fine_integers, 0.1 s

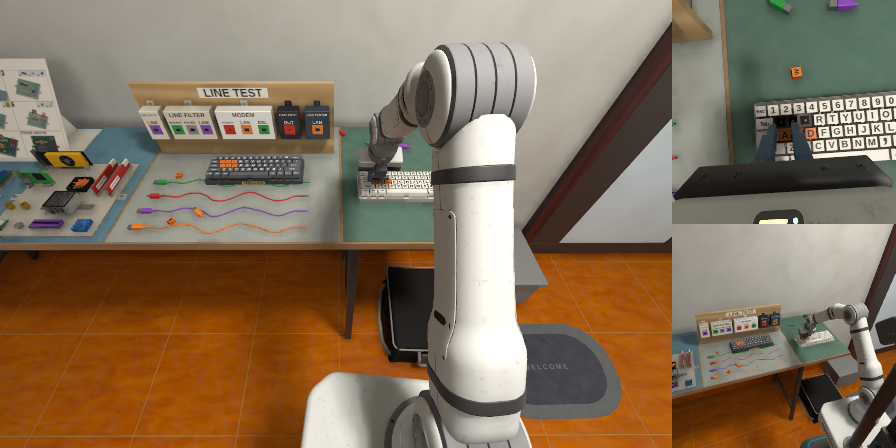R 696 103 48, 36 3 -93, 9 -100 0, 20. Base. Camera 1 157 635, 65 6 -76, 9 -100 0
69580,10348,4776,-30683,-1417,-5674,2012,0,0,0

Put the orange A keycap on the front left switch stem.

69597,10352,4947,-30687,-1415,-5673,3011,0,0,0
